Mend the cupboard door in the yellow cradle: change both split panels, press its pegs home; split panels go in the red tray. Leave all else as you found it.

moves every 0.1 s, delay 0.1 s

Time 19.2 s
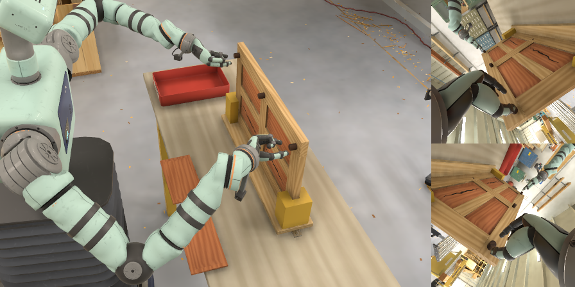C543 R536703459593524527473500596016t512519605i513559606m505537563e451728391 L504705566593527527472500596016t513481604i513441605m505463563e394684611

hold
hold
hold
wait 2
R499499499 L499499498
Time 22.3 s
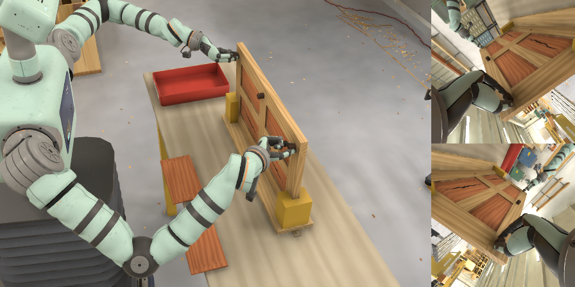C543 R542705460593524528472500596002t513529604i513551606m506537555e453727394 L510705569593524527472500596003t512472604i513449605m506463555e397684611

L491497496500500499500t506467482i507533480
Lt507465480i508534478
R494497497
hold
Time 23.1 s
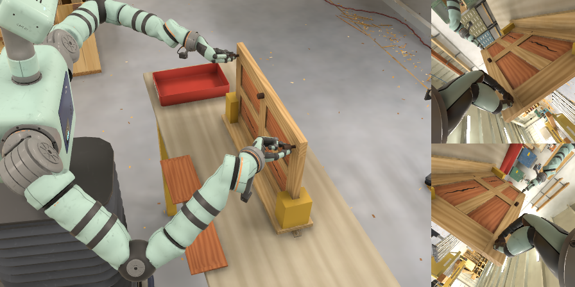C543 R538705459593524528472499596002t513529604i513551606m506537553e451728392 L507705568593524527472500596003t511471604i513449605m506462553e394685611

R470525512498500507500t503516494i503481492e484517503 L481525472498500507500t504484494i503516494
R472533519498500508500t502514495i503484494 L486533469498500508500t503486495i502513495
R474536522497500509500t502512496i503486495 L489536468497500509500t502488496i502512496
R473536522497500510500t501511497i502487496 L489536467497500510500t501490497i502510497
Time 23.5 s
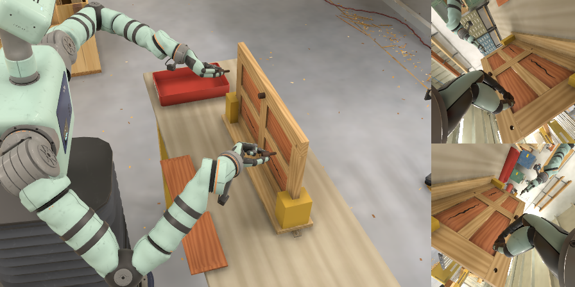C543 R525715463591533527472499596004t513528604i513551605m506538552e444735392 L498714557591532526472500596004t514472604i513449605m506462552e393693610

R471535521497500510500t501510497i501488496e485516511 L487535466498500510500t500491497
R471534520498499510500t501510497i501489496e484517513 L485534466498500509500t500491497i501509497
R471534520498500509500t501510497i501490497e484515513 L485534466497501509500t500492498
R471535521497500509500t501509497i501491497e483514514 L487535467497501510500i501508497
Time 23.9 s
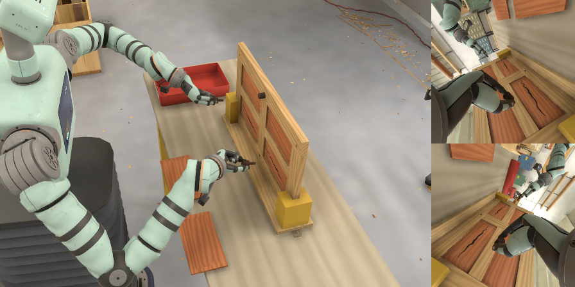C543 R512734474584548525472499596005t513527604i513551605m506538552e435744398 L492734541584547525472500596005t514472604i513448605m506462552e399711604

R472535522497500510500e483513515 L488536467497500510500
R473536521497500510500e484512515 L488536467497500510500
R472536521497499510500t501508498e483512515 L487535467498500510500t500492498
R472535521498499510500 L487535467498500509500
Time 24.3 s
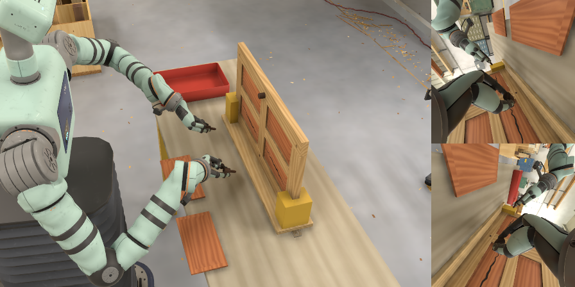C543 R501748482578559522473500596005t513527604i513551606m506538552e429748403 L488748528578559522472500596005t513473604i513448605m506462552e403721598

R474534519498500509500 L488535469497500509500
R482533512498500506500i501492498 L492533479498501506500
R491531505 L495530490499501503500
R497522502 L497523497
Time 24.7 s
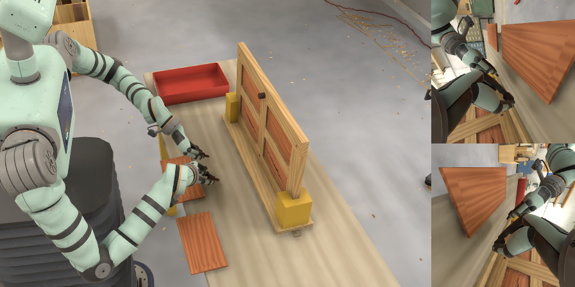C543 R491765490569569520472500596005t513526604i513551605m506538552e422753408 L483764516570568520472500596005t513473605i513449605m506462552e404732588

R499514500e494502502 L499514499
R499506499 L499506500
hold
hold
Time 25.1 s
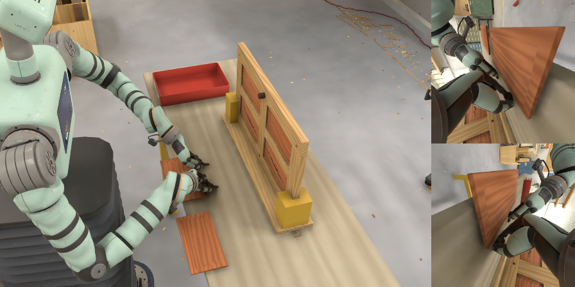C543 R490772490569569520472499596005t513527604i513551606m506538552e419753408 L483772515569569520472500596005t512473605i513449605m506462552e402735586

hold
hold
R499498500t501506498i501493498 L500498500t502494499i501505499
R499497500t500502499i500498499 L499497500t500498500i500502500
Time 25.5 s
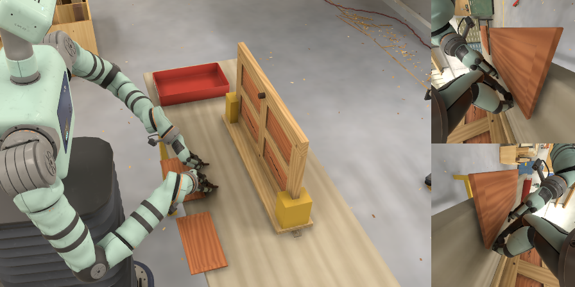C543 R490772490569569520472500596005t513527604i513551606m506538552e419753408 L483772515569569520472500596005t512473605i513449605m506462552e402735586

Rt500499500i500501500 L499497499t500501500i500499500
Rt500499500
Rt500498500i500502500 Lt500502500i500498500
R499496499t500498500i500502500 L499497500t500502500i500498500
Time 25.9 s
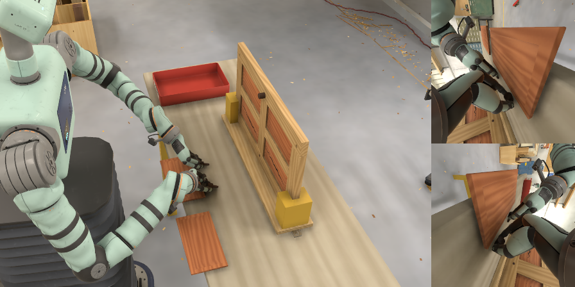C543 R490772491569569520472500596008t513525604i513553606m506538552e419753408 L483772515569569520472500596007t512475605i513447605m506462552e402735586

R498487499t500494500i500507500m500500501 L497487499t500504500i500496500
R497477498500501500500t500496500i500505500m500497503 L497475498500500499500t500503500i500498500m500501503
R500469494501504502500m500500506 L504465498501500497500t500504500i499496500m500502506
R505466490502508504500m500501506 L512457498502500494500m500502506
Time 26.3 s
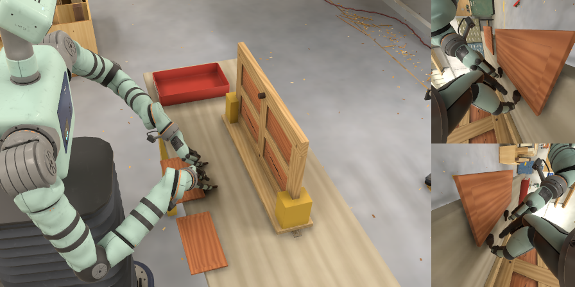C543 R489767490569569520473500596014t513521604i513558606m506537553e420753408 L482766515570569520472500596012t512478605i513444605m506462553e403733587

R510468485504511506500m500501506e507499507 L520455497502500492500m500501506
R514471483504514507500e508498507 L525456497503500490500i500499500m500500503
R515473482504515508500m499499503e517493498 L527457498503499489500
R515472482505515508500e520491495 L528456498503499489500m500500502
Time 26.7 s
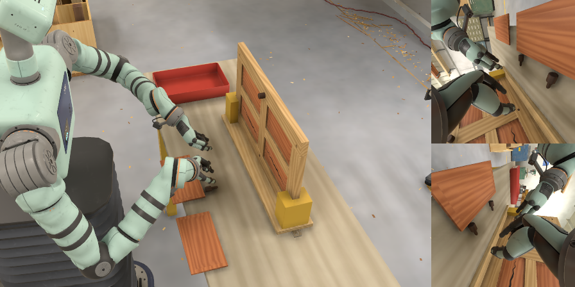C543 R494752483565575511492492599015t513520604i513559606m506537561e426751409 L492745514578558522472500596015t512480605i513441605m506464560e414727587

R516473481504515508500i500499499 L528456497503500489500
R515473482504515507500m500500501 L527456497503500488500
R515472482504515507500 L527456498503500488500m500499501
R515472482504515507500 L527456498503500489500
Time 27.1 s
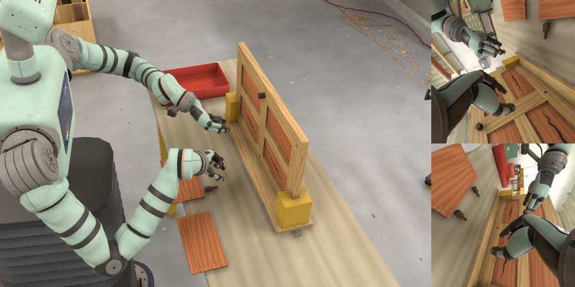C543 R501741475557582503515486598014t513520604i513558605m505537562e433748410 L505726514587543525472500596015t512480605i513441605m506465561e425720585

R515473482504515508500 L527456498504500489500
R515473482504515508500 L527458498503500489500
R516473482504515507500e520487510 L526467499502500491500
R515474483504515507500 L524478502502500494500t501496499i500502500
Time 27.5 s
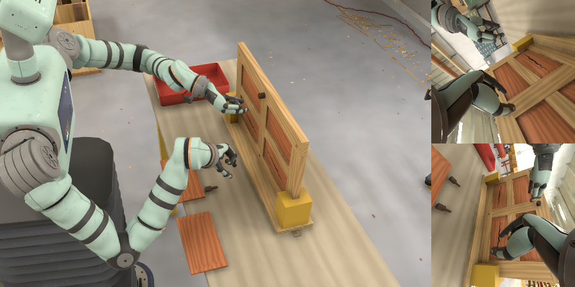C543 R507731468547588497536483592014t513520604i513558605m505537562e440744412 L516710513592530527472500596015t512480605i513441605m506464562e432714582

R511478486503512506500 L520490504501500497500t501493499i500504500
R508483490502509504500 L516497504t501494500i500504500
R504491494501505502500 L508499502i500504500
R500496498 Lt500497500i500504500
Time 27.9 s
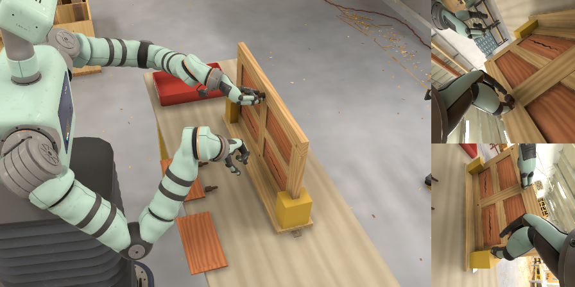C543 R513722462538592494554483583014t513520604i513558605m505537562e447739415 L526704515593524527472500596009t513475604i513444605m506464562e436710581

Lt500501500i500505500
hold
Lt500498500i500501500
Lt501484495i502513495m500500499
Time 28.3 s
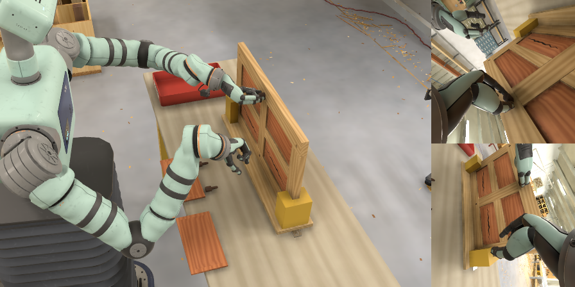C543 R513722461538592494555483582014t513520604i513558605m505537562e447738415 L527704515593524527472500596007t513475605i513448606m506464562e436710580

Lt502476491i504521491m500500497
L499498500t502481493i503517493
Lt502481493i503517493m500500497
Li503518492m500500497
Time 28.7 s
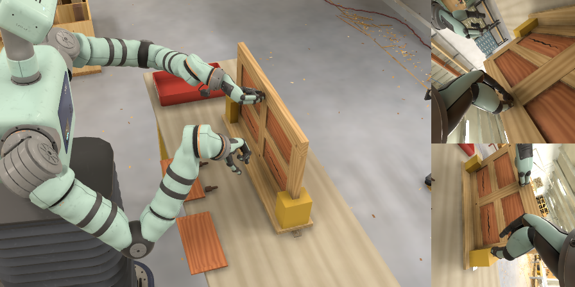C543 R513722461538592494555483582014t513520604i513558605m505537562e447738415 L527704515593524527472500596004t513472604i513449605m506464560e436710580

Lt502480492i503519492
Li504519492m500500497
L495499499t503478491i504520491
L492499498i504521491m500500497
L491499497t503478491
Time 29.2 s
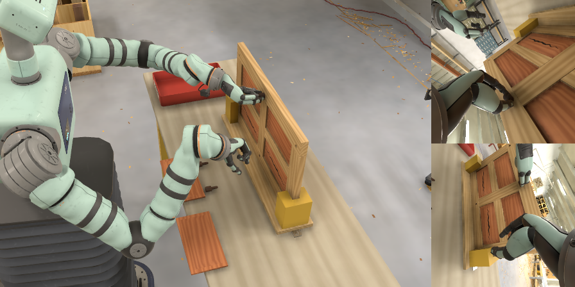C543 R513722461538592494555483582014t513520604i513558605m505537562e447738415 L526704515593524527472500596003t512472604i516449605m506463556e436710581

L490498496t505474489i504525488
L490497497t506471486i506528485m500499499
Lt507468483i507531482
Lt508465480i508534479m500499499
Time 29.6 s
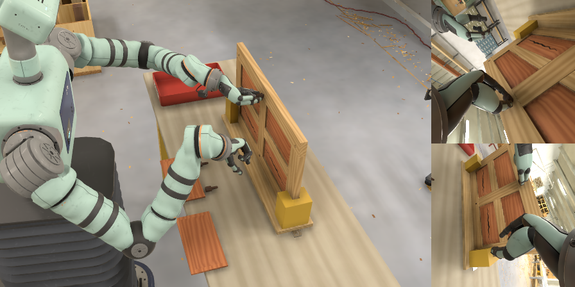C543 R514722462538592494555483582014t513520604i513558605m505537562e447738415 L525705515593524528472500596003t511472604i513449605m506463554e436711581

hold
Li508534478
Rt500497501i500505502m500500504
Rt500488502i500515502m499504519
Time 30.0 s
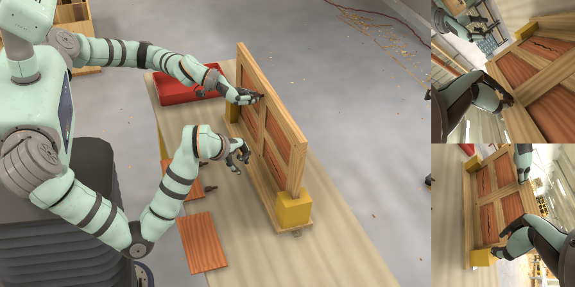C543 R513722461538592494555483582014t513520604i513558605m505537562e447738415 L524704514593524527472500596003t512471604i513449605m506462553e435711581

Rt500477501i501521501m498524537
Rt500474498i504522498m499544537
Rt500480497i504517497m499544524
Ri504511498m500531508
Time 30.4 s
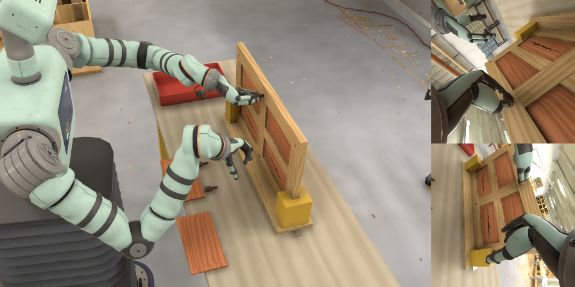C543 R513722461538592494555483582053t513501606i514578607m504555598e447738415 L524704514593524527472500596003t512471604i513449605m506462553e435711581

Rm500517501
Rm500508499
hold
hold
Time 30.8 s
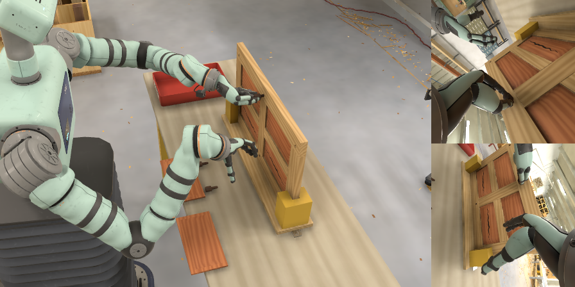C543 R513722461538592494555483582081t513490603i518589604m504588606e447738415 L524704514593524527472500596003t512471604i513449605m506462553e435711581

R500486501501503501500t500502501i500494501m500498500 L488499496t507468482i507531482
R503472504502506503500t500507501i500489501m500492500 L478502493t505474488i505525488
R506460507503509505500t500511501i500486501m500488500e529471511 L473515493499500504500t504480492i504520492
R509454510503512506500t500511501i500488500m500488500e534460509 L474529493497500508500t502484494i503516494
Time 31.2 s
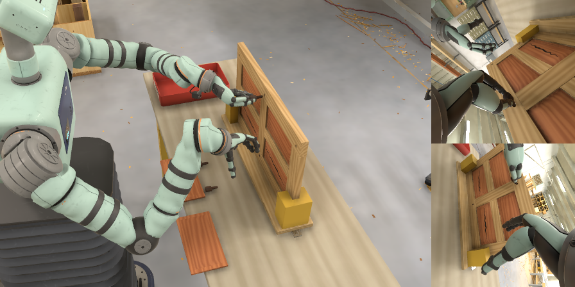C543 R514716462535593494559483579081t513491604i518583605m504587605e451735417 L519705513593524527472500596003t514471604i513449605m506462553e434713581

R514453512503513507500t500509500i500488500m500488500 L475538493497500510500t501487495i502514495
R520457513504514507500t500506499i500489500m500488500 L476541493497500511500t500489496i502512495
R524464514505515507500t500504498i500495500m500488500 L476542493497500511500t500490497i502511496
R526470515505515507500t500508499i500495500m500495500 L476542493497500511500i502510497
